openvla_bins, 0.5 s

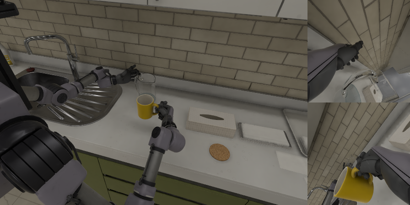R 3 11 838, -74 -45 50, 66 -37 65, 0, tips 33 82 80, 20 28 89, 5 26 82, -12 41 58, -27 36 55. L -107 -159 1108, 87 24 -43, -49 57 -66, 0, tips 64 -96 80, 24 -80 105, 5 -84 111, -14 -78 105, -33 -68 91. Base. Camera 749, 3 -77 -64

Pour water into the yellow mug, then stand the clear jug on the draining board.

128 128 128 128 128 128 0 128 128 128 128 128 128 128 128 128 128 128 128 128 128 128 149 136 110 114 143 112 0 128 128 128 128 128 128 128 128 128 128 128 128 128 128 128 128 128 128
